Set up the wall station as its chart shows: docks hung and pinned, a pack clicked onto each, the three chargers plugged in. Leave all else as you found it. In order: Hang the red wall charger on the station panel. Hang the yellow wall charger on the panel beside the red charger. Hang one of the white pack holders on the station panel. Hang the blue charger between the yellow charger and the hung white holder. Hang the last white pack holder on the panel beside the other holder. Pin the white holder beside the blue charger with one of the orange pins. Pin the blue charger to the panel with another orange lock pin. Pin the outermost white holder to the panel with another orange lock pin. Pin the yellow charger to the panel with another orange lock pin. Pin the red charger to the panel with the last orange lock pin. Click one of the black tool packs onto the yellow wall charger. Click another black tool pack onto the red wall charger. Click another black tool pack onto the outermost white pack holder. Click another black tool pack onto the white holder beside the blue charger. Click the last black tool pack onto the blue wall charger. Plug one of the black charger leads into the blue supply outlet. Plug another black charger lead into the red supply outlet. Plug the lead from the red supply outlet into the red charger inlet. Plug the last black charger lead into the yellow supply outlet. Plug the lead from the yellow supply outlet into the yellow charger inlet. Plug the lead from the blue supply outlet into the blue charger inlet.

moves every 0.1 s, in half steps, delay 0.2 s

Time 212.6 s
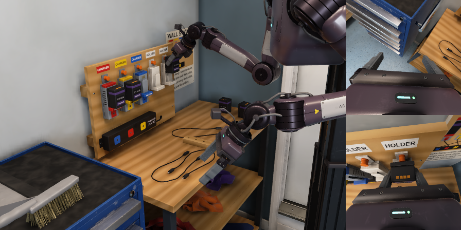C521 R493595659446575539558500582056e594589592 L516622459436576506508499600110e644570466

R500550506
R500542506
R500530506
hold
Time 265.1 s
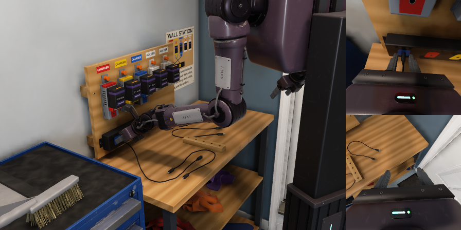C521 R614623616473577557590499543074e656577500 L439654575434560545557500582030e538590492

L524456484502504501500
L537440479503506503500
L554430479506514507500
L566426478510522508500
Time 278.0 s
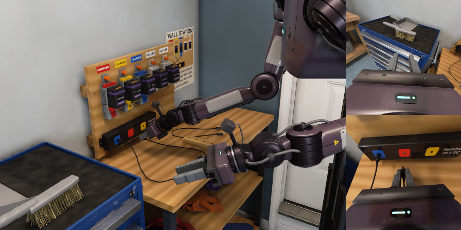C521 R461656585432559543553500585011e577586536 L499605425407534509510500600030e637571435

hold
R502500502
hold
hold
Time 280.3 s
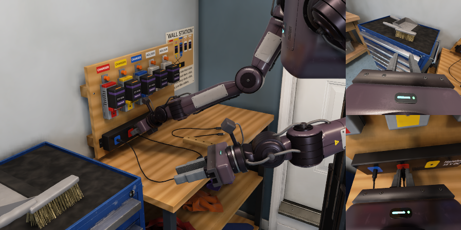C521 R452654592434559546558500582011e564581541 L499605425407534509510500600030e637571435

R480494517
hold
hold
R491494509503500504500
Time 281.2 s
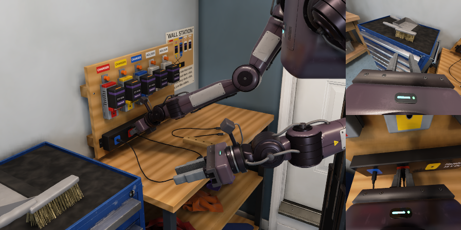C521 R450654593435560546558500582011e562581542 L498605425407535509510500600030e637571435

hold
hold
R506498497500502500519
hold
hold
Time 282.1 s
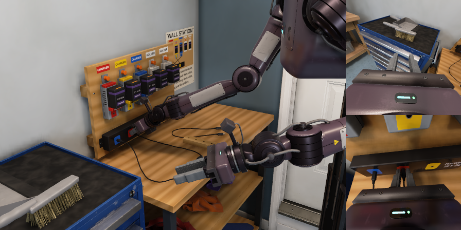C521 R450654593435560547558500581021e563581542 L499605425407534509510500600030e637571435

hold
hold
hold
hold
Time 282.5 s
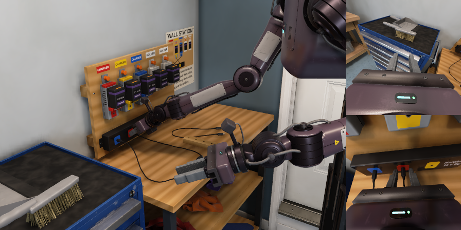C521 R451654592435560547558500581030e563581542 L499605425407534509510500600030e637571435

R508488497
R513478492500498500500
R520468485500496500500
R527462478500494500496
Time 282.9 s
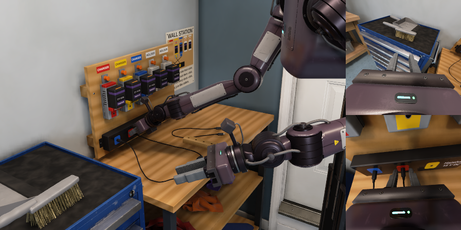C521 R451653592435560547558500581030e564581541 L499605425407534509510500600030e637571435

R536474470500484500500
R541490465500476502500
R545502461500470502500
R546508458498466502500
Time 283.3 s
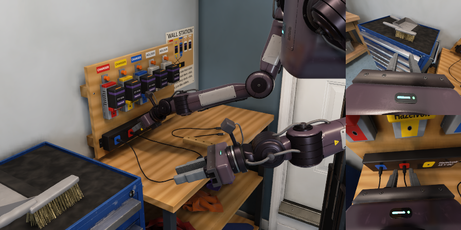C521 R457647587433561542553500585030e575585537 L499605425407534509510500600030e637571435

R546510458498464502500e563512504
R546512456500462502500
R548512456500462502500
R548510456500464502500
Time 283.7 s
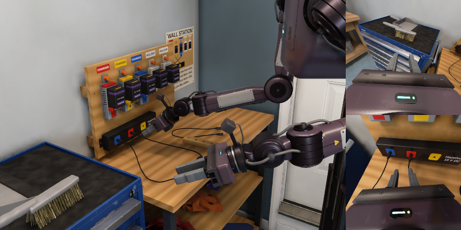C521 R467648578424560524530500595026e590589536 L499605425407534509510500600030e637571435

R548510456500464502500
R548510456498464500500
R550512456498464500500
R550510456498464502500
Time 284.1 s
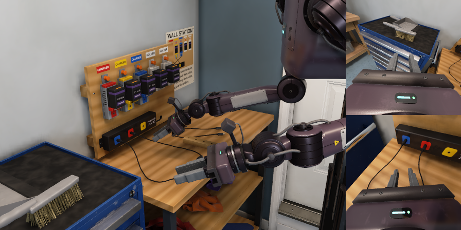C521 R477650568419559502503500600026e602590540 L499605425407534509510500600030e637571435

R550510456500464502500
R552512458500464502500
R552512456498462500500
R552510456498462500500
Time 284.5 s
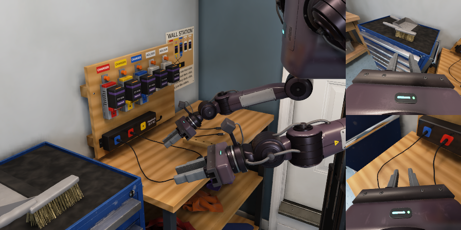C521 R488653559421559480476500597026e610589547 L499605425407534509510500600030e637571435

R552510456500464502500
R552512458500464502500e508496525
R548508460498468500500e501496522
R543506465498472500500
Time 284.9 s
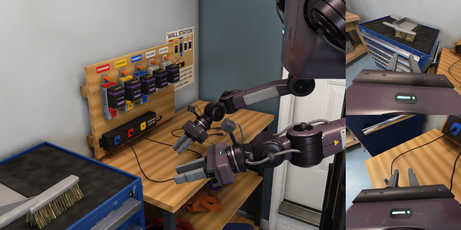C521 R499656549430558459450500587026e614588554 L499605425407534509510500600030e637571435

R536506470500476502500
R527506480500480500500
R520504485500486500500
R511500492
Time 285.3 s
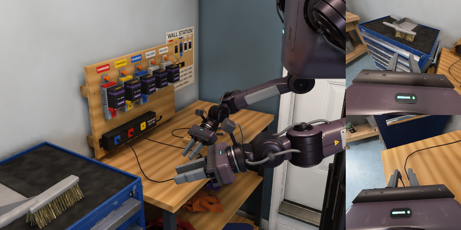C521 R508658541440558445432500574026e615587559 L499605425407534509510500600030e637571435

R507500495500498500500
R504498497500498500500
hold
hold
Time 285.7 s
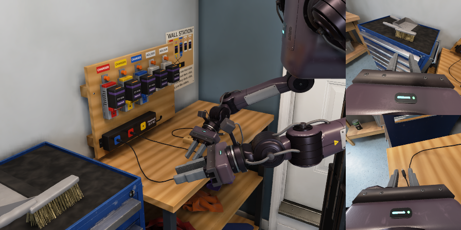C521 R511658539443558441428500569026e614586560 L499605425407534509510500600030e637571435

R497508496
R495520493500498500500
R490536489
R488550488500498500500
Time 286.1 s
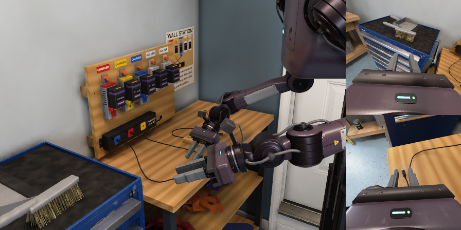C521 R511659539444558441427500569026e614587561 L499605425407534509510500600030e637571435

R488550488
R490542489500498500500
R495530491
R497518494
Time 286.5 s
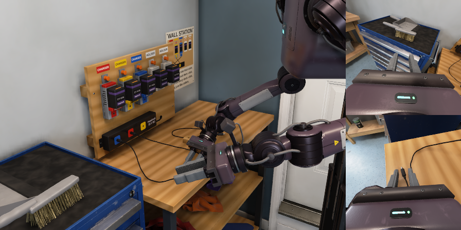C521 R508669536445557440426500568026e606588561 L499605425407534509510500600030e637571435

R501508496
hold
hold
R502498500500500500474
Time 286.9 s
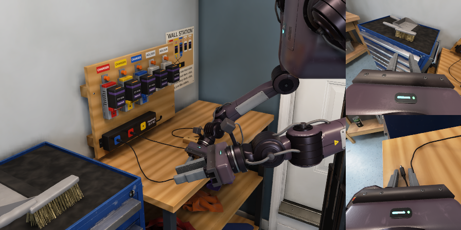C521 R507674535445557439426500567026e601588561 L499605425407534509510500600030e637571435

hold
hold
hold
hold
hold
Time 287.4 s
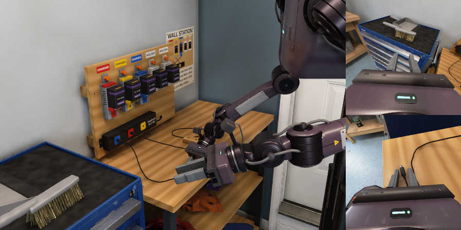C521 R507674535445557439426500567016e601588561 L499605425407534509510500600030e637571435

hold
hold
R500482500
R498464502500502500500
R487454508500510500500
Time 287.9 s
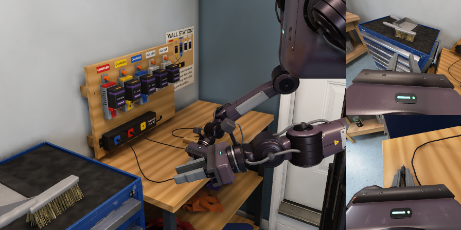C521 R507674535445557439426500567011e601588561 L499605425407534509510500600030e637571435

R470450513500520502500
R455454521500528502500e517504463
R446462529500536500500
R442464529500538500500
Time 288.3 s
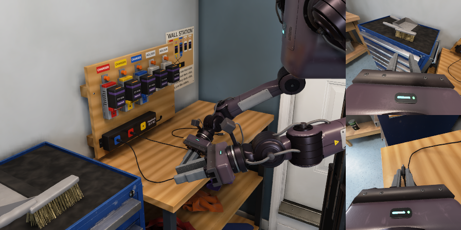C521 R503665537441557444431500572011e607588559 L499605425407534509510500600030e637571435

R442462531500538500500
R444462533500538500500
R446464531500538502500
R446464531502538502500
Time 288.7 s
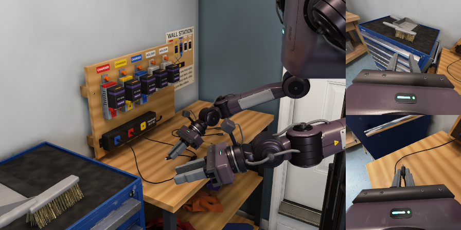C521 R490656543428558462453500588011e608589550 L499605425407534509510500600030e637571435

R446462531502538500500
R444460531500538500500
R446462533500538500500
R446462533500538500500
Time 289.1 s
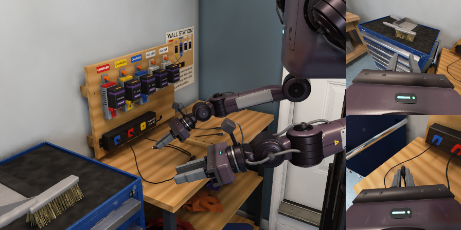C521 R478649551420557484480500598011e605589541 L499605425407534509510500600030e637571435

R448464530502538500500e458498476
R448462532502538500500e454498491
R450462532500536500500e448498502
R450462532500536500500e438494507
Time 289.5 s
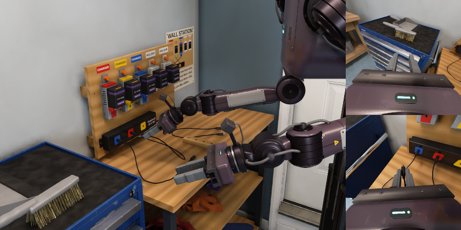C521 R466641558419558507509500600011e597589534 L499605425407534509510500600030e637571435

R450464532502538500500e433490510
R456464529502536500500e429486511
R462468526500532500500e433484512
R469474521500524500500e441484513
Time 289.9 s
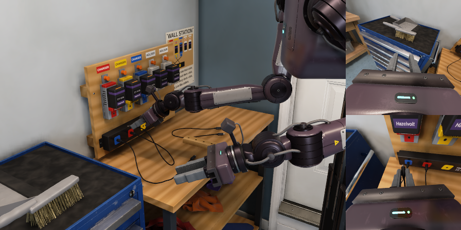C521 R454633565424558530537500593011e584588535 L499605425407534509510500600030e637571435

R476478518500520500500e451484508
R486484512500514500500e464486500
R493490507500508500500e477488495
hold
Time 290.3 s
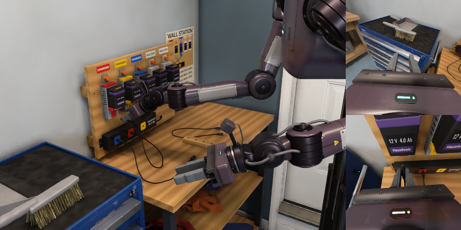C521 R447627569431558545554500584012e571585537 L499605425407534509510500600030e637571435

hold
hold
hold
hold
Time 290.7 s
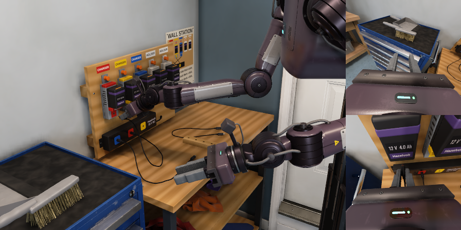C521 R445626570433558547557500582012e569583537 L499605425407534509510500600030e637571435

R495496505503500504500
R487492510503500506500
R484492515503500506500
R482492517505500507500
R484494517
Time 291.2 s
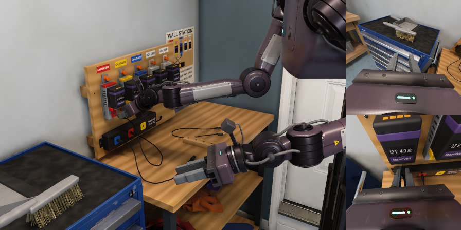C521 R443625572432555548557500582012e568583537 L499605425407534509510500600030e637571435

R486494512
R485494510
R484490513
R478490516
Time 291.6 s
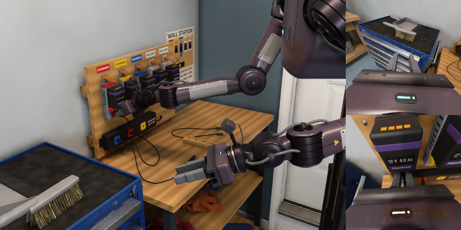C521 R440625575431553549558500582012e565581539 L499605425407534509510500600030e637571435

R476490518
R480490515
hold
hold
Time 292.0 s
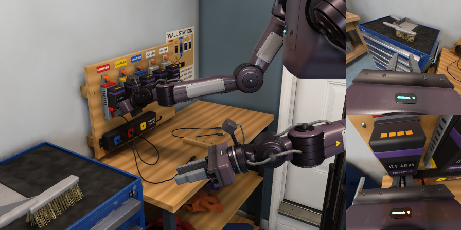C521 R438624575432555549558500582012e561580540 L499605425407534509510499600030e637571435

R484490515
R484492513
R489492510
R495494505501500504500
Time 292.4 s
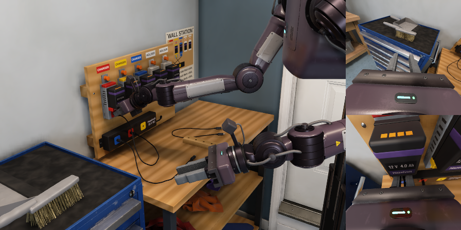C521 R438624575432555548558500582012e561580540 L499605425407534509510499600030e637571435

R500496500500500502500
R506498497500500500500
hold
hold
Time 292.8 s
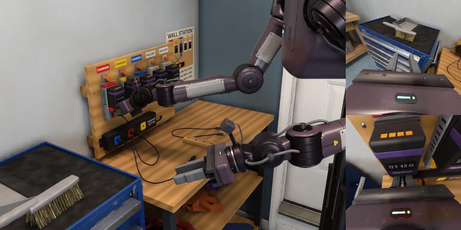C521 R438624575432555549558500582012e562580539 L498605425407534509510500600030e637571435

R506498497500500500519
hold
hold
hold
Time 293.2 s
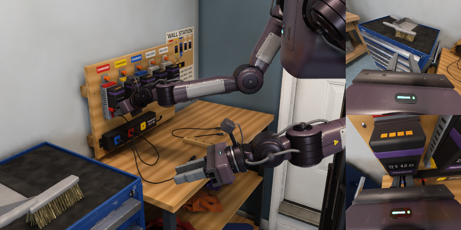C521 R438624575432554549558500582012e562580539 L499605425407534509510500600030e637571435

hold
hold
hold
hold
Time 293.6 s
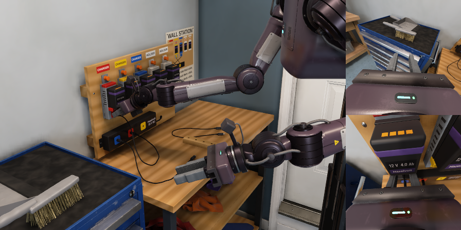C521 R439624575432555549558500582031e563580539 L499605425407534509510500600030e637571435

hold
R511498494
R524494486
R541482475
R551468474500502500505
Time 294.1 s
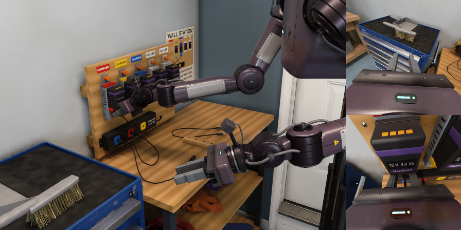C521 R439624574432555549558500582031e563581539 L499605425407534509510500600030e637571435

R563474486494512503500e543518501
R571488503488522504500e541516506
R577502516486528504500
R580510522485532506500
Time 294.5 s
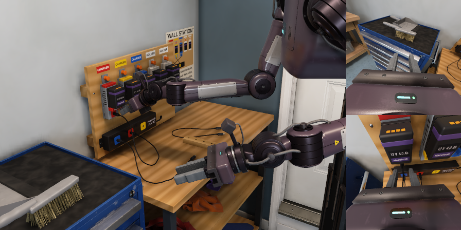C521 R450620569433555550561502580031e573585537 L499605425407534509510499600030e637571435

R585514523483532507500e540510498
R586514521483532505500e537510506
R584512521483534505500e534506495
R584512521483534507500e534502485
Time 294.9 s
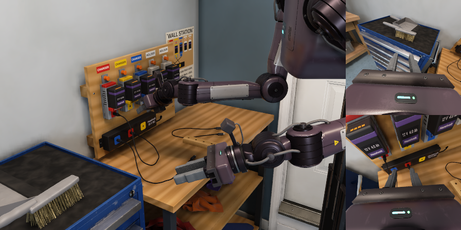C521 R467621573443559557576513563036e583588535 L499605425407534509510500600030e637571435

R584514521483532505500e535504501
R584514521483532505500e533504507
R582514522483534505500e534502495
R584514519483534505500e534498485
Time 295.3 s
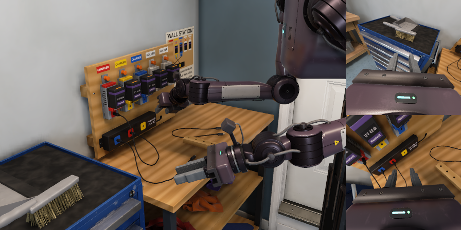C521 R486624577455565561588524540036e592589535 L499605425407534509510500600030e637571435

R584514517483532505500e535498491
R584514517483532505500e536500498
R584514519485534506500e536498494
R584514519483534505500e535498501
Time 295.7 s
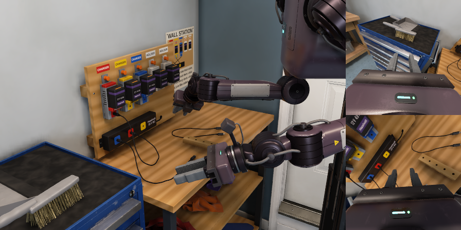C521 R504627582467572561594531514036e600589533 L499605425407534509510500600030e637571435

R578514520483532505500e531498503
R569516526483532505500
R560520533483532505500
R551522539483532505500
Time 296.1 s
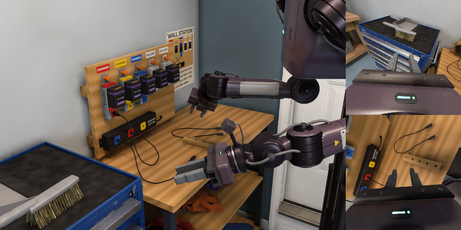C521 R522631586479579558592535486036e608588533 L499605425407534509510500600030e637571435

R541522544483532507500
R534524549483532507500
R526526553483532505500
R523528555483532505500
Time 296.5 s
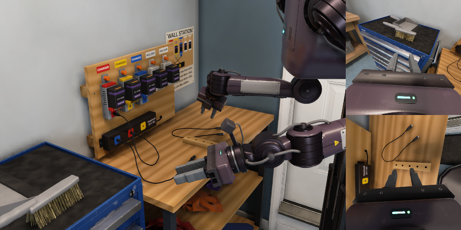C521 R533635594489585551584535459036e609588532 L499605425407534509510500600030e637571435

R521526557483532505500
R521526557483532507500e467504523
R521526555483532507500
R521526555483530507500
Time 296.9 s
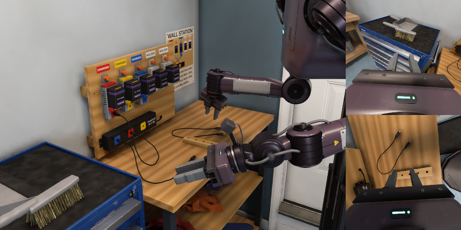C521 R538642606497591540570531435036e602589535 L499605425407534509510500600030e637571435

R520526554485530506500
R521526555484532504500
R519524556483532505500
R519524556483532507500
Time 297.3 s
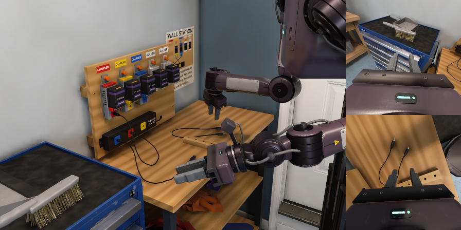C521 R542648619501596528550524417036e593590540 L499605425407534509510500600030e637571435

R520524554483532507500
R520524554484530504500
R518522550484528504500
R515518544487526506500
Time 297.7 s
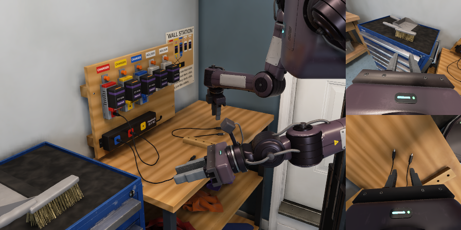C521 R546654631502599514527513405036e582588550 L499605425407534509510500600030e637571435

R511514535491522505500
R508510525492516503500
R507506517494510501500
R505502509496508501500
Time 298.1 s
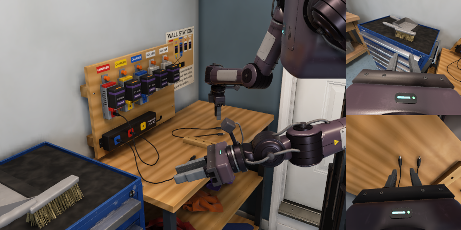C521 R549659641501600503507503400036e574584561 L499605425407534509510500600030e637571435

hold
R502498500
hold
hold
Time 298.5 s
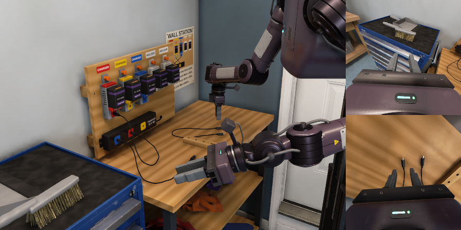C521 R550660644500600500501500400036e572582566 L499605425407534509510500600030e637571435

hold
hold
hold
R501498496
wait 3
R504506497
R504518499
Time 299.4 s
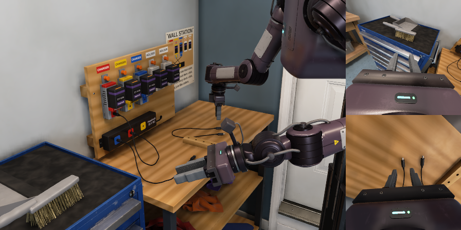C521 R550660644500600500501500400036e572582566 L499605425407534509510500600030e637571435

R500536500500500502500
R500548498
R502550498
R502542500
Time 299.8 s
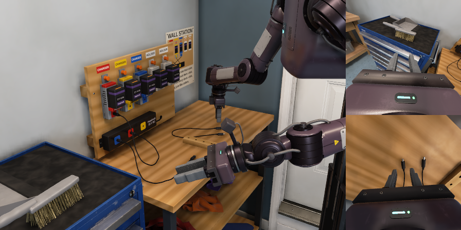C521 R550665644500600500501500400036e571581567 L499605425407534509510500600030e637571435

R502528500
R502516498
R502506498
hold
